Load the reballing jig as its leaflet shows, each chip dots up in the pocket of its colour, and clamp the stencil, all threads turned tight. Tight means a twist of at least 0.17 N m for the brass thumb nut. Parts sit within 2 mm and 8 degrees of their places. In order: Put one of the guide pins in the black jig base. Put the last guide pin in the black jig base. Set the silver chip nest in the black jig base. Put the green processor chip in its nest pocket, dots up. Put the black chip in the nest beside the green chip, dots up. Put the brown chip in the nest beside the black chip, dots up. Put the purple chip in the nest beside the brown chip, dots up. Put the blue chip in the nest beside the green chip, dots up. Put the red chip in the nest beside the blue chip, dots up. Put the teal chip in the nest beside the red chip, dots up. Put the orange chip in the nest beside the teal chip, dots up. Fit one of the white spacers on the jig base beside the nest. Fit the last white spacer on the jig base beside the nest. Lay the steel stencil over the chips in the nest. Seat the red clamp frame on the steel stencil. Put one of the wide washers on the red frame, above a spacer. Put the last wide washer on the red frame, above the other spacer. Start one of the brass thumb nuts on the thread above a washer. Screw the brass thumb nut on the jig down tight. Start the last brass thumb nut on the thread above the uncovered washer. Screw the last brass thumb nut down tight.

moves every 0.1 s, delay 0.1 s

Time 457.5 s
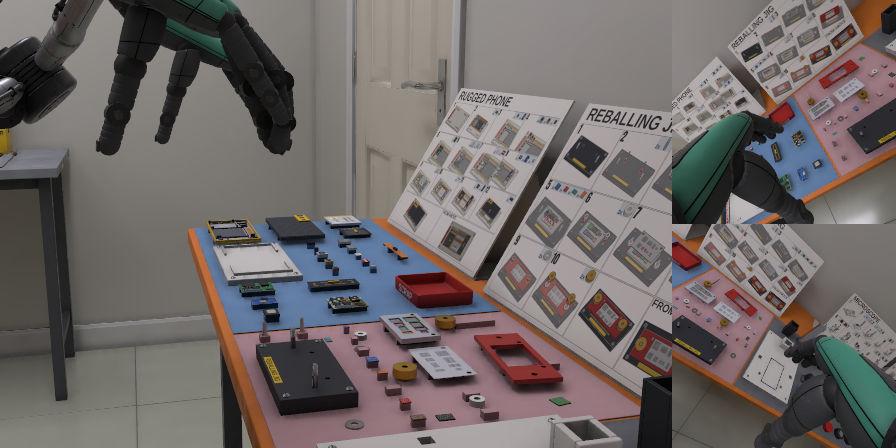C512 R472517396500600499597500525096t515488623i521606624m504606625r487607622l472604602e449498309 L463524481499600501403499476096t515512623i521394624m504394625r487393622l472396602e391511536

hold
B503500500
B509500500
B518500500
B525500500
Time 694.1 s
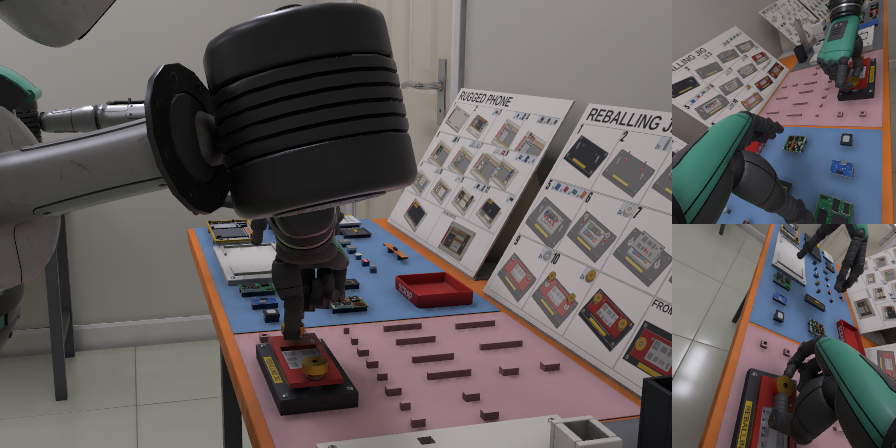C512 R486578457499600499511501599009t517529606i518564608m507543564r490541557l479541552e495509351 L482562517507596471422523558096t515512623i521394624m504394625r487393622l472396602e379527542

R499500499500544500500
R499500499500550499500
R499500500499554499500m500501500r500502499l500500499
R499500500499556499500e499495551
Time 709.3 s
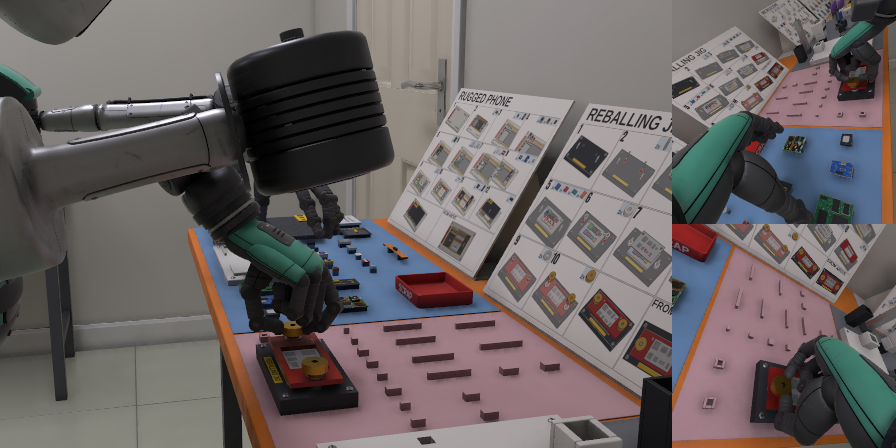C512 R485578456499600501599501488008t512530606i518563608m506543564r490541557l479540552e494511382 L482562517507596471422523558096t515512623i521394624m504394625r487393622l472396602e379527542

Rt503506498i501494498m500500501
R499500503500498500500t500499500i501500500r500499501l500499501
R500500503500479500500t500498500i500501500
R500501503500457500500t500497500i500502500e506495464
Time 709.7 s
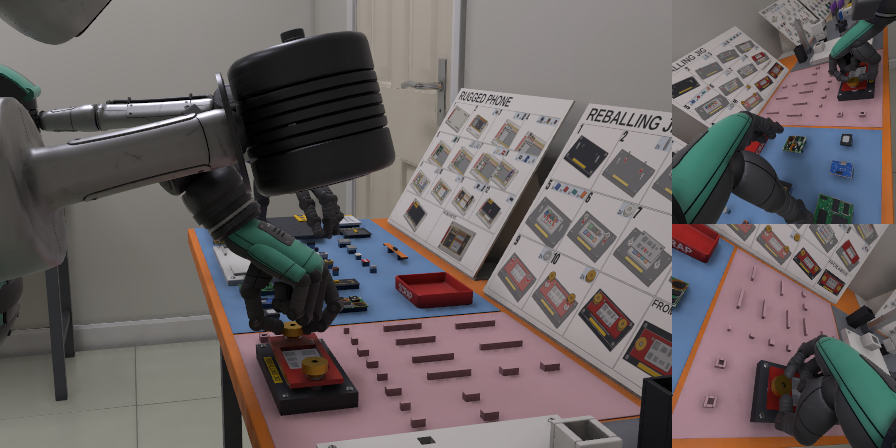C512 R485577457499600501600501493009t511530606i518564608m506544564r490541557l478541552e494511381 L482562517507596471422523558096t515512623i521394624m504394625r487393622l472396602e379527542

R500500501500446500500t500497500i499501499
R501499500500444500500t500495501i499505499m500500501e504500447
R501499500500444500500t503495500i499505499m500500505r500500502l501499502
R501499500501446500500t504497500m500500506r500500506l501498503e498505458
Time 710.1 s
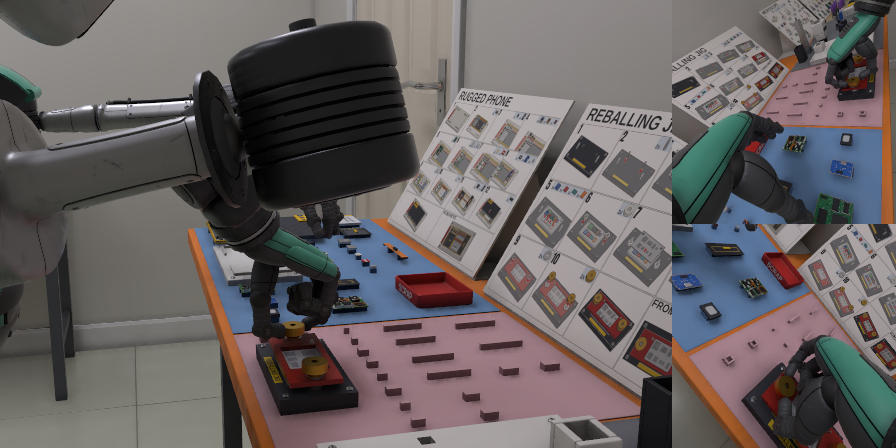C512 R485578457498600499576502565015t511526607i517568608m506544565r490540558l478540553e496510364 L482562517507595471422523558096t515512623i521394624m504394625r487393622l472396602e379527542

R501499500502463500500t505500500i500501500m500500506l501499505
R501498500502485500500m500500505r500500503
Ri500499500m500500504r500500502l500501503
Rt501500500r500500502l500500502
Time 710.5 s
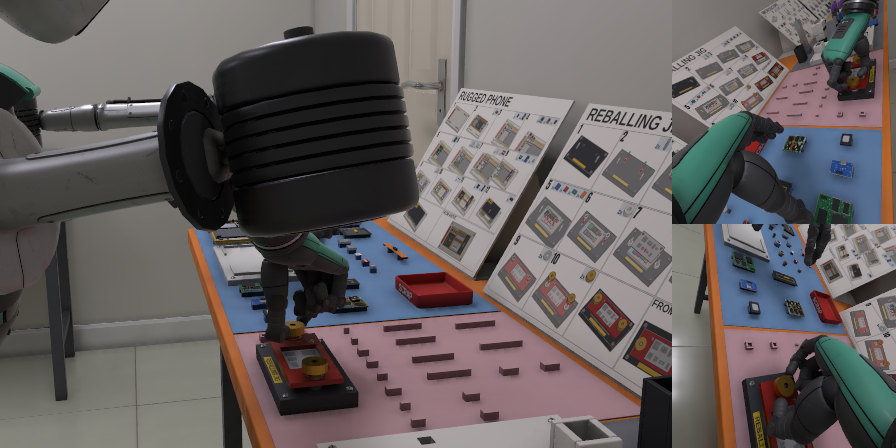C512 R486577457499600500541501591017t516524607i517570607m506543573r490540563l479539558e495512352 L482562517507596471422523558096t515512623i521394624m504394625r487393622l472396602e379527542

Rt501501500i500499500r500500503l500500502
Rt501504500i501495501
R500500500
Rt500504500i500495500
Ri500494500
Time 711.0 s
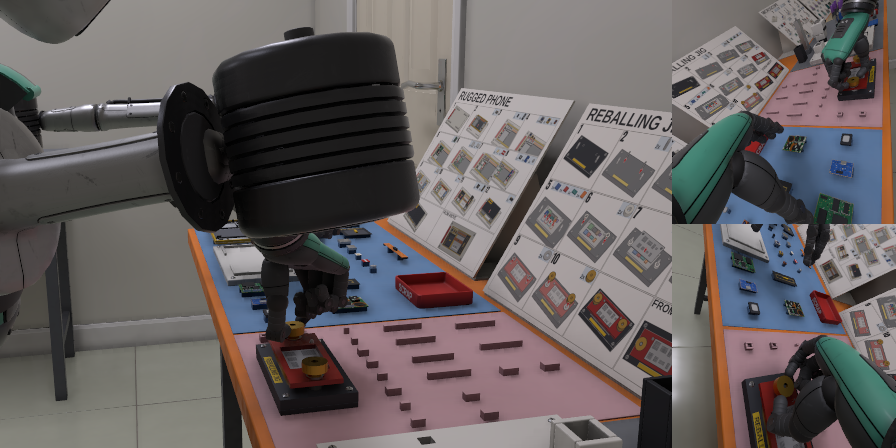C512 R486577457499600500541500591013t517527607i518566608m506543574r490540566l478539560e495512352 L482562517507596471422523558096t515512623i521394624m504394625r487393622l472396602e379527542

Rt500499499i500497499
Rt501507496i502491495m500500498r500500498l500501498
Rt501514493i503485491m500500497r500500497l501500497
Rt502518492i504483490m500500497l501501497
Rm500500497r500500497l501501497
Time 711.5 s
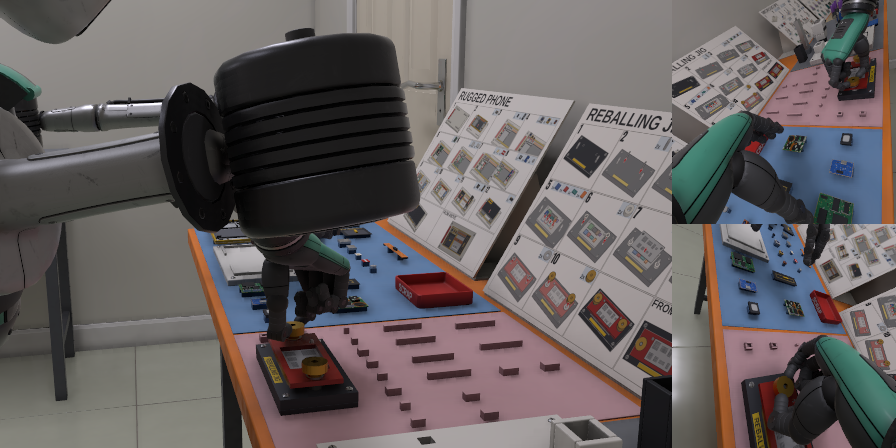C512 R486578457499600500541500591010t517529606i518564608m506543572r490540564l479539558e495512352 L482562517507596471422523558096t515512623i521394624m504394625r487393622l472396602e379527542

Rt502519491i504481489m500500497r500500497
Rm500500497l500500498
R499500500500501500500m500500497r500500497l500500498
R499500499500514500500
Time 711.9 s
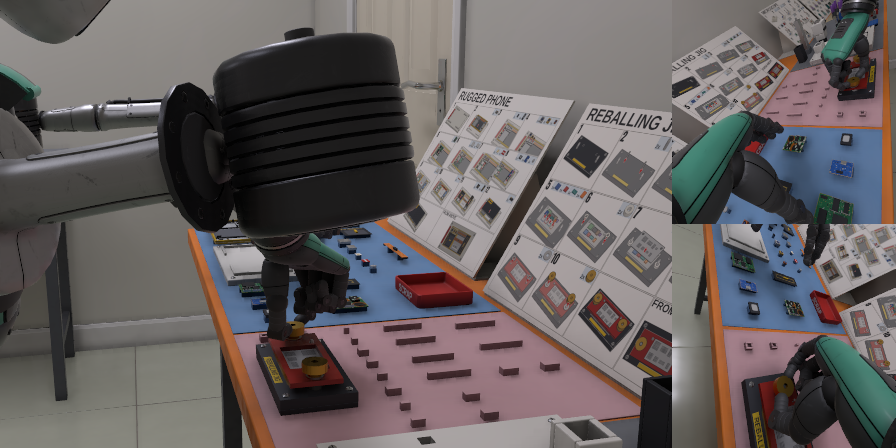C512 R486578457499600500542500591010t517529606i518564608m506543568r490540561l479540555e495512352 L482562517507596471422523558096t515512623i521394624m504394625r487393622l472396602e379527542

R499500499500531500500t502518491m500500497r500501497l500501498
R499500499500541500500e501494531
R499500499500543500500t505518491m500500497r500501498l500501498
R499500499499543500500
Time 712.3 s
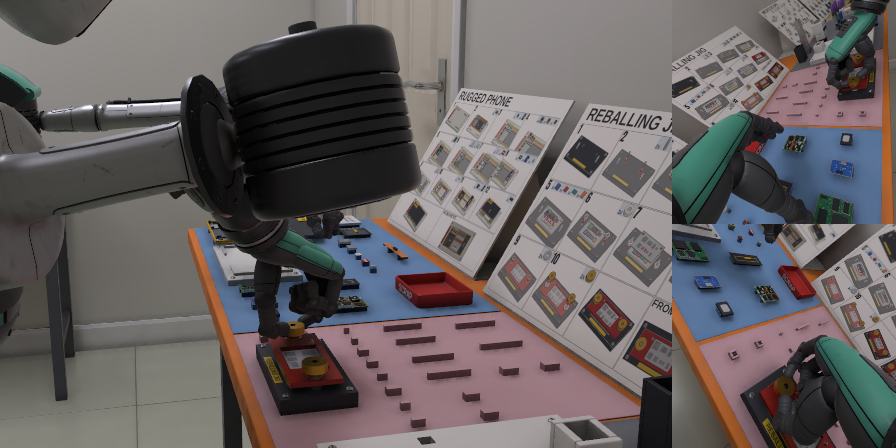C512 R485577457498600501577501564009t512530606i518564608m506544565r490541558l479541553e496511359 L482562517506596471422523558096t515512623i521394624m504394625r487393622l472396602e379527542

R499500498499544500500e496497543
R500501497499544500500t512518491m500501499r499501499
R500501497499543500500
R498500500500529500500
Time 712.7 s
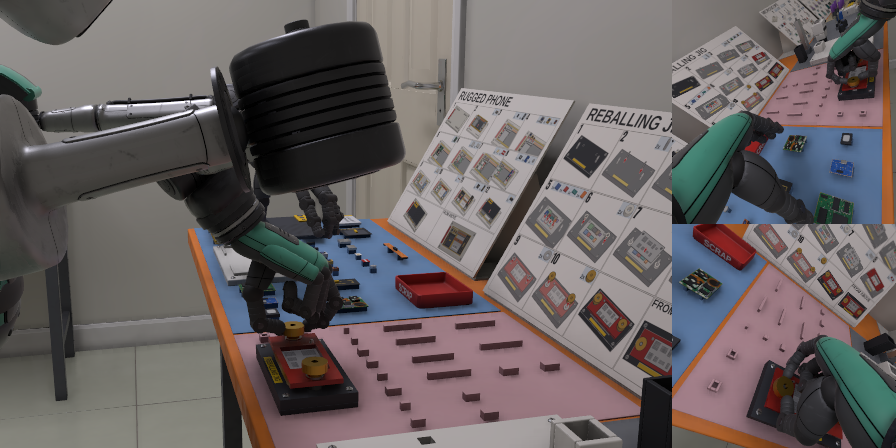C512 R486577457499600501600501507009t510530606i519563608m506544563r490542557l478541551e495510375 L482562517507596471422523558096t515512623i521394624m504394625r487393622l472396602e379527542

R498500502500513499500
hold
hold
Rt509516493i503485492r500501499
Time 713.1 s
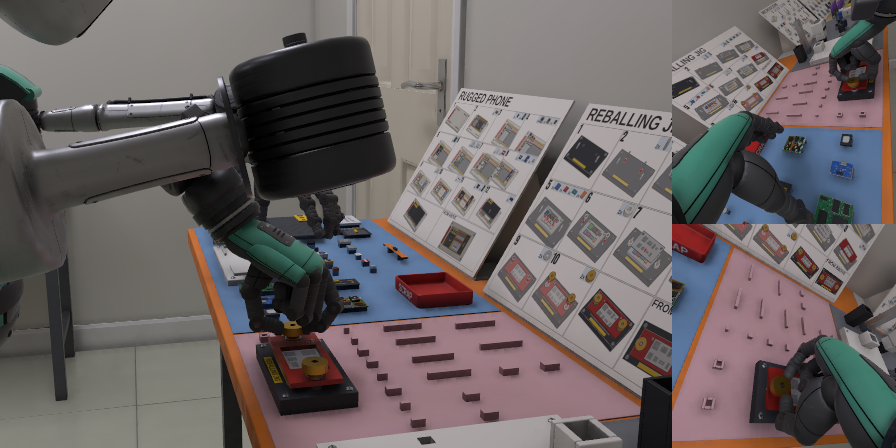C512 R485577456500600501599501488008t511531606i518562608m506544563r490542557l478541551e494512381 L482562517506596471422523558096t515512623i521394624m504394625r487393622l472396602e379527542

Rt505507497i501493497
R499501504t500499500i499500500r500499500
R499501505t499498500i499501500r500499500
Rt500497500i500502500
Rt500497500i500502500
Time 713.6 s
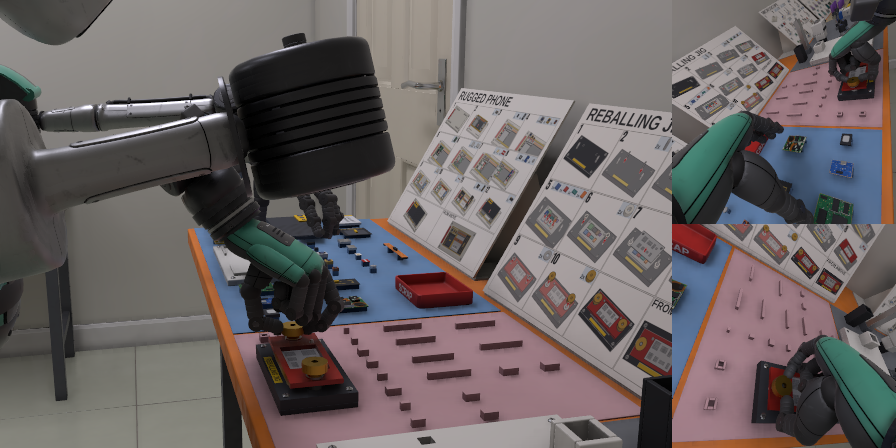C512 R485578457500600501599501488010t510530606i518565609m506544563r490542556l478541551e494512382 L482562517507596471422523558096t515512623i521394624m504394625r487393622l472396602e379527542

Rt500495501i499504499m500500501r500500501
Rt503496500i499505499m500499505r500499504l500499504
Rt505497500i499504499m500498507l500499503
Rt505499500m500499507r500499507l501497504
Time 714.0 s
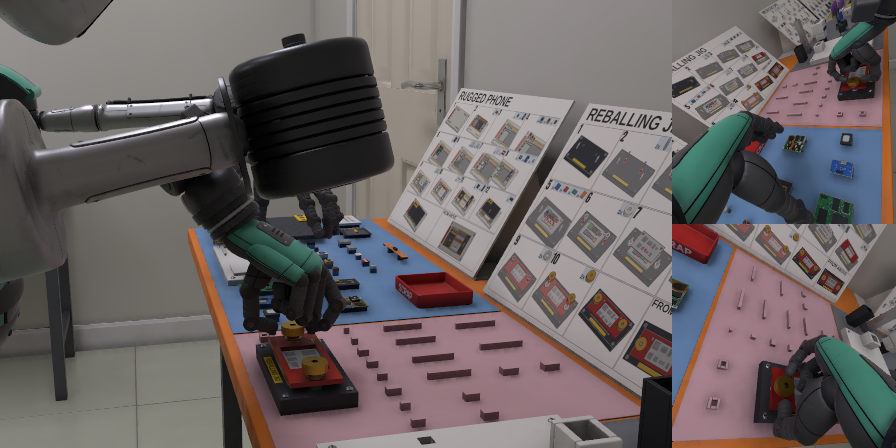C512 R485578457500600501599501488017t511525607i517569608m506544566r490541559l478541553e494512382 L482562517507596471422523558096t515512623i521394624m504394625r487393622l472396602e379527542

R500500500500498500500t504500500i500499500m500500506l501499504
R501500500500481500500i500499500m500501504r500500504l501499504e503494483
R501499500500459500500m500501503r500500502
R501499499500447500500r500500502l500500502e506495451
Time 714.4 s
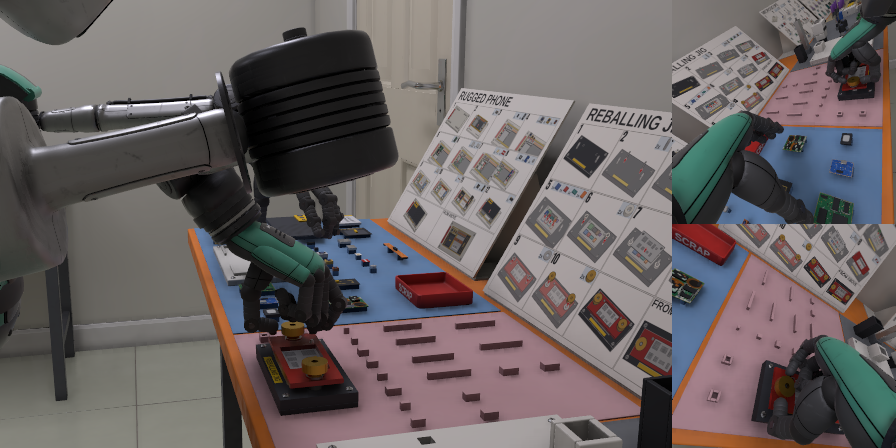C512 R485578457499600501600501507017t516524607i517569607m506543573r490540565l479539558e495511380 L482562518507595471422523558096t515512623i521394624m504394625r487393622l472396602e379527542

R501499499500443500500
R501499500500443500500e501504449
R500499501501445501500
R500498501502461500500
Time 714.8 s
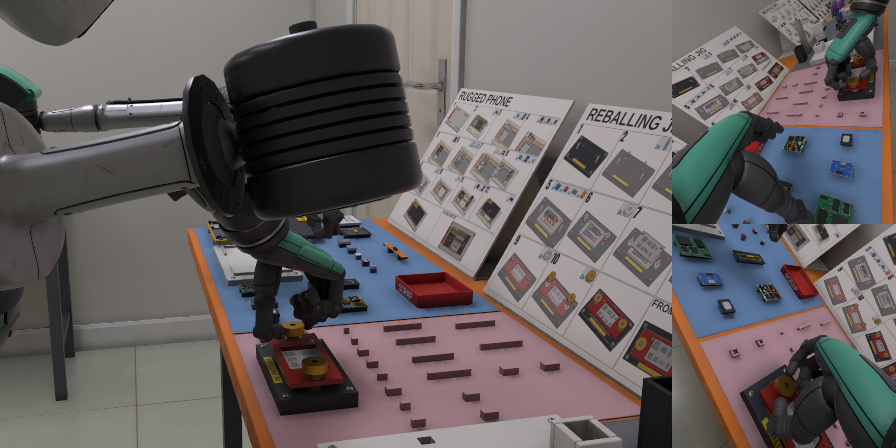C512 R486578457499600499562502578017t516524607i517569607m506544574r490540566l479539559e496511359 L482562517507596471422523558096t515512623i521394624m504394625r487393622l472396602e379527542

R501499500502483500500
hold
hold
Rt501501500i500499500
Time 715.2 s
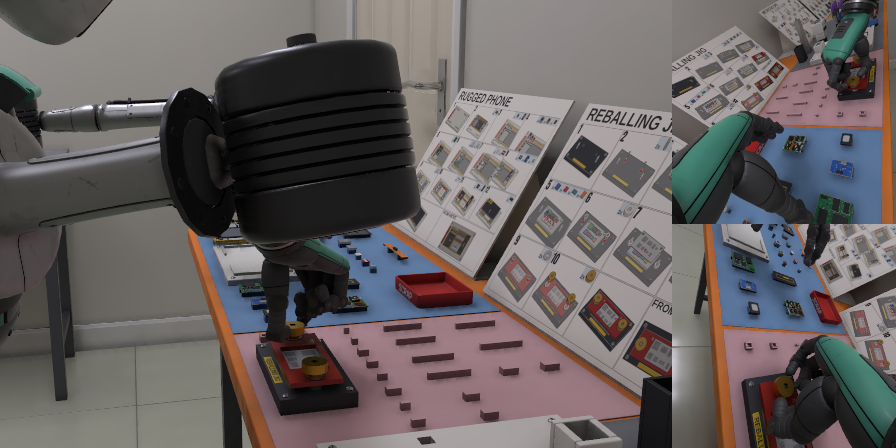C512 R486578457499600500541500591017t516524607i517569607m506544574r490540566l479539559e496512352 L482562517507596471422523558096t515512623i521394624m504394625r487393622l472396602e379527542

Rt501505500i500495500
hold
Ri501495500
Rt500498500i501495500
Rt500499499i500499499
Rt500507496i501492496m500500498r500500498l500500498
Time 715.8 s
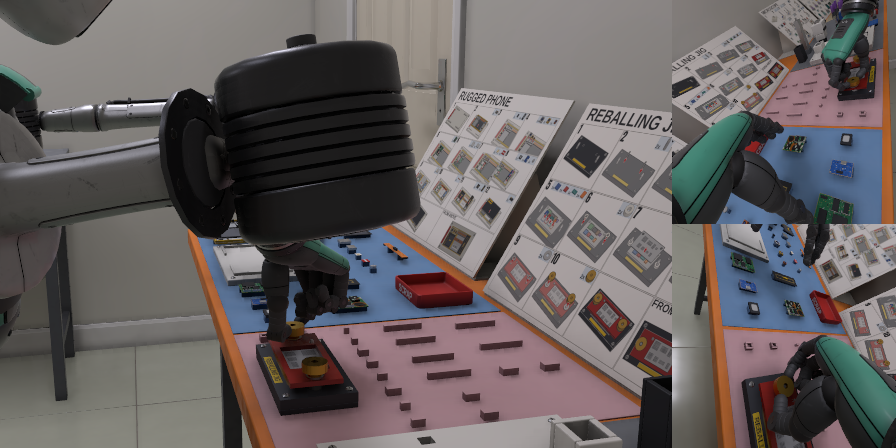C512 R486578457499600500542500591012t517527607i518564608m506544574r490540566l479539559e496513352 L482562517507596471422523558096t515512623i521394624m504394625r487393622l472396602e379527542

Rt501515493i502486492m500500497r500500497l501500497
Rt502518492i504483491m500500497
Rt502516493m500500497r500500497l501501497
Rt502518492i503481490m500500497r500500497
Rm500500497l500500498
